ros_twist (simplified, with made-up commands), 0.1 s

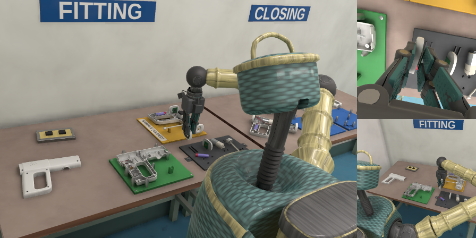R 656 -235 107, 0 0 -100, -12 -99 0, 15. Camera -377 594 791, 72 -54 -44, -54 -83 12

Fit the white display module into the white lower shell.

twist: {linear: {x: 0.002, y: 0.228, z: 0.017}, angular: {x: 0.02, y: -0.02, z: 0.11}}
gripper: {position: 0.011}
